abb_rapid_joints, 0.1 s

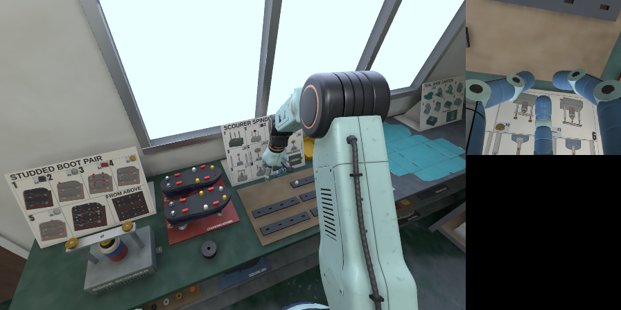R joints 18 37 94 3 45 -88, 508 -162 138, 0 1 -100, 37 93 1, 22, tips 0 -19 146, 17 10 146, -16 9 147. Torso joints 309. Base. Camera 47 181 767, 69 -26 -68, -35 -94 0
MoveAbsJ [17.6,36.9,93.9,2.9,44.6,-88.1], vmax, fine, tool0;
g_MoveTo 22.2;
Set_thumb [0.0,-19.0,146.3];
Set_index [16.7,9.8,146.4];
Set_middle [-16.4,9.5,146.5];
Set_torso [309.0];
Set_base [0.0,0.0,0.0];

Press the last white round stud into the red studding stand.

MoveAbsJ [23.2,41.2,90.1,3.4,43.7,-96.6], vmax, fine, tool0;
g_MoveTo 22.6;
Set_thumb [0.0,-18.5,146.2];
Set_index [16.7,9.5,146.5];
Set_middle [-16.0,9.5,146.2];
Set_base [-0.1,0.0,0.0];
